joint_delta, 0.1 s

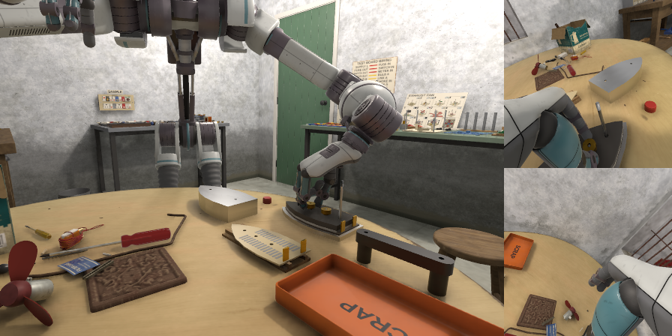R joints 81 58 -51 131 -127 93 -120, 613 -211 423, 0 0 -100, 100 0 0, 119, tips 21 -14 152, 30 130 154, 6 130 155. L joints 53 50 -49 87 96 -75 -60, 582 272 52, -27 -1 -96, -11 99 2, 8, tips 21 -37 153, 24 -77 155, 9 -54 86. Torso joints 503. Base. Camera 1235 -54 291, -95 25 -21, 25 97 0

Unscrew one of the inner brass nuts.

R500500499499499500499500 L420558541583460682715492t501493499i501508498m500500496 B500500500
